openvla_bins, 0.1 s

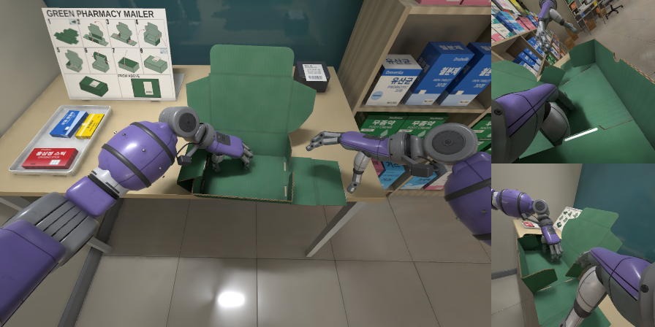R 206 11 535, -41 60 69, -60 -74 29, 96, tips 15 -22 117, 21 115 119, 4 117 119, -12 117 116. L -42 10 648, 0 52 85, -99 12 -7, 67, tips 15 -6 125, 21 -87 126, 4 -88 125, -13 -89 122. Base. Head 0 54. Camera 547, 0 -59 -81

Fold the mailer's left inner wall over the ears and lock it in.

120 123 129 118 133 152 255 128 128 128 128 128 128 128 128 128 128 128 128 128 128 128 128 128 128 181 128 128 128 128 128 128 128 128 128 128 128 128 128 128 128 128 128
